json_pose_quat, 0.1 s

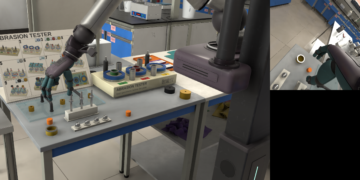R 379 486 132, 0 0 -100, -6 100 0, 62, tips 15 8 125, 24 86 125, 6 86 126, -10 40 66, -21 39 59. Base. Camera -577 876 584, 73 -56 -39, -59 -81 6
{"arm": {"position": [0.379, 0.486, 0.132], "rotation": [0.001, -0.030, 1.000, -0.001], "gripper": 0.062, "thumb": [0.015, 0.008, 0.125], "index": [0.024, 0.086, 0.125], "middle": [0.006, 0.086, 0.126], "ring": [-0.010, 0.040, 0.066], "little": [-0.021, 0.039, 0.059]}, "base": [0.000, 0.000, 0.000]}

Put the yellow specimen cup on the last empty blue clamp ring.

{"arm": {"position": [0.354, 0.527, 0.092], "rotation": [0.000, -0.073, 0.997, -0.001], "gripper": 0.063, "index": [0.023, 0.086, 0.125]}, "base": [0.000, 0.000, 0.001]}
